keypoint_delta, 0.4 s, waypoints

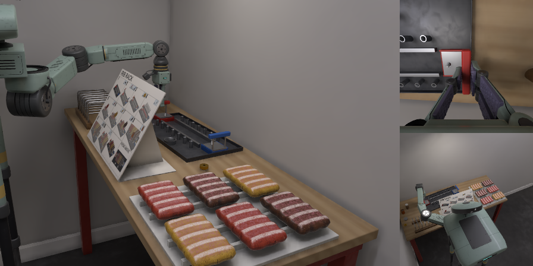R -160 436 1622, 2 100 -2, -52 2 85, 15. Base. Camera 505, 2 34 94, 100 -5 0

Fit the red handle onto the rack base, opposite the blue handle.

R503503502494500512509500487 B500501500
